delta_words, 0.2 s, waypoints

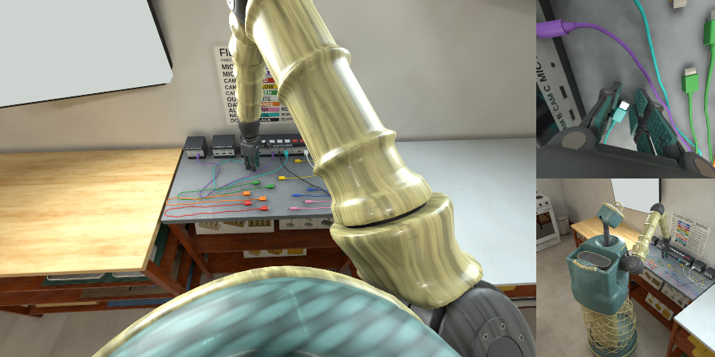R -73 682 680, 0 100 1, -37 1 -93, 24. Base. Head -24 49. Camera 702, 0 75 66, 100 0 0

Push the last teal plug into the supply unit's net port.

R left 10 up 20 tipaway 0 B500500500 E504500
